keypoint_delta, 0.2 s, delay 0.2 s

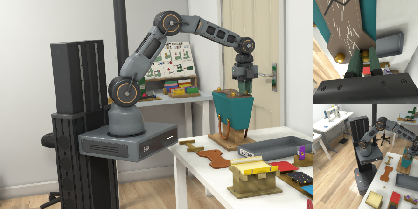R 355 302 1858, 1 100 0, 95 -1 31, 18. Base. Camera 543, -1 18 98, 100 6 0

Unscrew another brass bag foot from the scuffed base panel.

R500499500530500493470501508 B500500500
